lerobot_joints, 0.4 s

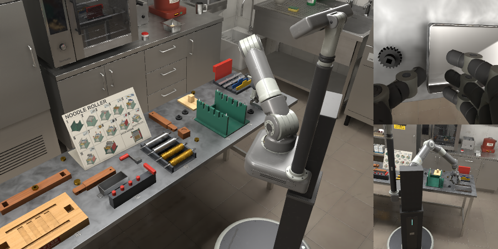R joints 39 50 -36 90 15 46 16, 307 -606 934, -8 -22 -97, -33 -92 23, 26, tips 0 -26 176, 30 23 178, 0 23 178, -30 23 178. Torso joints 815. Base. Camera -121 1308 2115, 35 -73 -59, -90 -44 1
{"j1.pos": 38.8, "j2.pos": 50.5, "j3.pos": -36.1, "j4.pos": 90.0, "j5.pos": 15.3, "j6.pos": 45.7, "j7.pos": 16.0, "grip.pos": 17, "thumb_x.pos": 0.0, "thumb_y.pos": -25.9, "thumb_z.pos": 176.2, "index_x.pos": 30.3, "index_y.pos": 23.1, "index_z.pos": 177.8, "middle_x.pos": 0.0, "middle_y.pos": 23.4, "middle_z.pos": 178.2, "ring_x.pos": -30.3, "ring_y.pos": 23.0, "ring_z.pos": 177.8, "t1.pos": 815.5, "forward.pos": 0.0, "left.pos": 0.0, "turn_left.pos": 0.0}

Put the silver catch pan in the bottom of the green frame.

{"j1.pos": 41.2, "j2.pos": 50.6, "j3.pos": -34.8, "j4.pos": 88.2, "j5.pos": 14.8, "j6.pos": 49.2, "j7.pos": 13.6, "grip.pos": 17, "thumb_x.pos": 0.0, "thumb_y.pos": -26.0, "thumb_z.pos": 176.1, "index_x.pos": 30.3, "index_y.pos": 23.1, "index_z.pos": 177.7, "middle_x.pos": 0.0, "middle_y.pos": 23.9, "middle_z.pos": 178.1, "ring_x.pos": -30.3, "ring_y.pos": 23.1, "ring_z.pos": 177.8, "t1.pos": 815.5, "forward.pos": 0.0, "left.pos": 0.0, "turn_left.pos": 0.0}
